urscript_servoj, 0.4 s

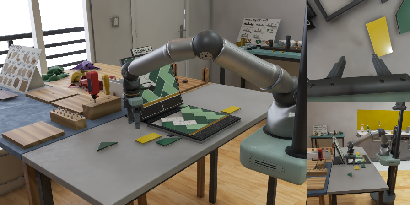R joints -62 56 -53 82 46 66 113, 557 310 59, 0 -1 -100, -93 37 0, 64. Torso joints 522. Base. Camera -406 1235 581, 64 -70 -31, -74 -67 -3
servoj([-1.0813, 0.9745, -0.9275, 1.4294, 0.8070, 1.1504, 1.9781])
rq_move(106)
set_torso([0.522])
set_base([0.000, 0.000, 0.0000])

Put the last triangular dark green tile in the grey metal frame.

servoj([-1.0245, 1.1106, -0.8373, 1.0487, 0.7787, 1.2693, 2.0238])
